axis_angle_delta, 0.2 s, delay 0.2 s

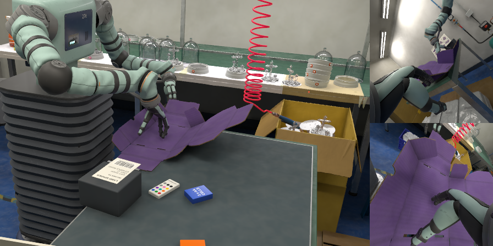R 446 -152 858, -16 -28 -95, 50 81 -32, 81, tips 13 -11 103, 18 89 104, 3 87 106. L 401 173 857, 28 -48 -83, -43 71 -55, 52, tips 13 -6 105, 17 -70 106, 3 -71 105. Base. Camera 899 -1275 1416, -26 88 -39, 95 30 4

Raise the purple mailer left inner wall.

right position: -0.2 -0.2 -0.5; rotation: -0.59 0.79 0.14 1.2; thumb: 0.0 0.0 0.0; index: 0.0 0.0 -0.1; middle: 0.1 0.3 0.0
left position: 0.2 -1.5 2.5; rotation: 0.40 0.21 -0.89 4.1; gripper: 5.5; thumb: 0.0 0.0 0.0; index: 0.1 -0.5 -0.1; middle: 0.0 -0.1 0.0
base: 0.0 0.0 0.0
